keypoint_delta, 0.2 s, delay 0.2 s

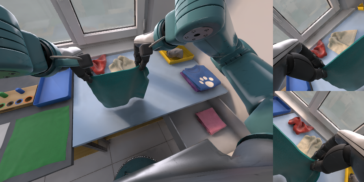R 12 238 284, -13 99 3, -44 -8 90, 0, tips 14 37 126, 21 52 126, 3 50 126. L -156 237 223, 8 99 10, 24 8 -97, 0, tips 16 -39 125, 22 -53 126, 4 -51 126. Base. Head -20 54. Camera 1203, 0 81 58, 100 0 0

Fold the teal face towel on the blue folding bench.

R485536540509499480509502480t503518493i499488495m502494496 L486536541505499480505502480t501482494i498513495m501505497
